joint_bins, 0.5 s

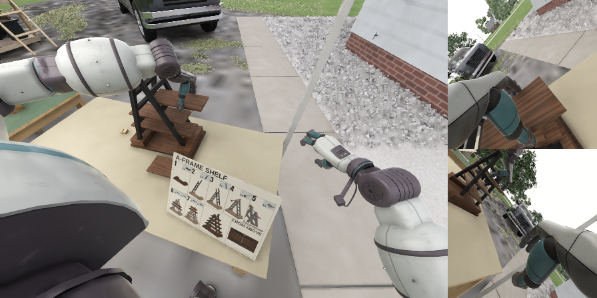R joints 42 36 -34 120 43 -43 -19, 675 -23 989, 56 25 -79, 35 80 49, 64, tips 21 16 153, 34 100 154, 9 100 154. L joints 56 85 -42 116 50 -71 51, 616 552 1039, -5 17 -98, -95 -31 0, 102, tips 21 2 154, 30 -121 155, 6 -121 154. Torso joints 508. Base. Head 34 50. Camera 160 43 1474, 54 35 -77, 55 -83 0

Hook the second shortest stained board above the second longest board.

128 128 128 128 128 128 128 138 128 128 128 128 128 128 128 128 128 118 151 124 119 140 159 122 187 128 129 128 128 128 128 127 129 129 128 128 128 128 128 128
